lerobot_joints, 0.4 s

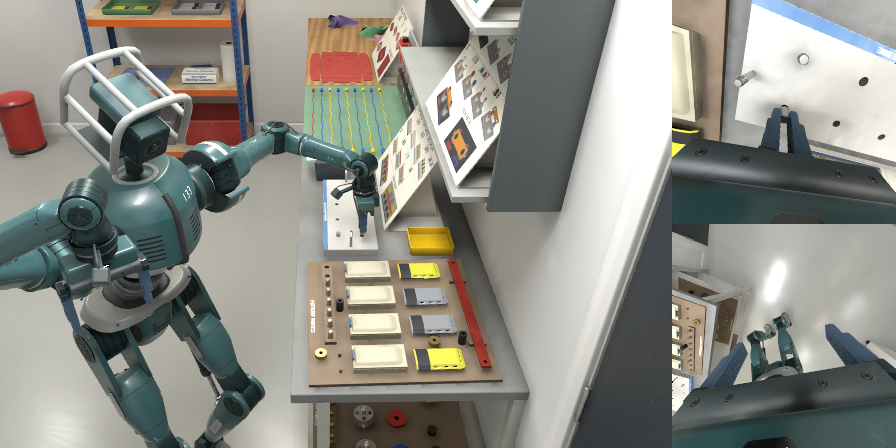R joints 150 58 -111 100 -53 115 -118, 349 -305 402, 0 1 -100, -30 -95 -1, 110. L joints 111 109 -114 103 -98 88 -141, 275 569 61, 1 1 -100, -68 74 0, 11. Torso joints 394. Base. Camera 1092 -704 1094, -48 67 -56, 81 59 1
{"right_j1.pos": 150.4, "right_j2.pos": 57.8, "right_j3.pos": -111.2, "right_j4.pos": 99.8, "right_j5.pos": -53.2, "right_j6.pos": 114.6, "right_j7.pos": -118.4, "right_grip.pos": 100, "left_j1.pos": 111.0, "left_j2.pos": 108.7, "left_j3.pos": -113.7, "left_j4.pos": 103.5, "left_j5.pos": -97.6, "left_j6.pos": 87.5, "left_j7.pos": -141.2, "left_grip.pos": 10, "t1.pos": 394.2, "forward.pos": 0.0, "left.pos": 0.0, "turn_left.pos": 0.0}

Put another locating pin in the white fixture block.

{"right_j1.pos": 150.4, "right_j2.pos": 57.9, "right_j3.pos": -111.2, "right_j4.pos": 99.8, "right_j5.pos": -53.2, "right_j6.pos": 114.6, "right_j7.pos": -118.4, "right_grip.pos": 100, "left_j1.pos": 109.7, "left_j2.pos": 108.2, "left_j3.pos": -116.1, "left_j4.pos": 102.8, "left_j5.pos": -97.9, "left_j6.pos": 83.9, "left_j7.pos": -141.1, "left_grip.pos": 0, "t1.pos": 394.2, "forward.pos": -0.3, "left.pos": 0.1, "turn_left.pos": 0.0}
